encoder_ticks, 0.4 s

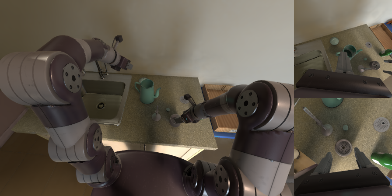R joints 6 -6 37 122 63 22 68, 374 -147 108, 29 31 -91, 73 -68 1, 70. L joints 10 10 -2 108 45 38 110, 529 175 321, 59 -34 -73, -50 -87 0, 0. Torso joints 750. Base. Camera 16 10 709, 61 8 -78, 13 -99 0
2118,1985,2472,3434,2766,2300,2825,70,2166,2162,2020,3279,2563,2481,3296,0,750,0,0,2048

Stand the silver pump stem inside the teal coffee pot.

2118,1985,2472,3434,2766,2300,2825,70,2149,2142,2042,3321,2612,2471,3218,43,750,0,0,2048
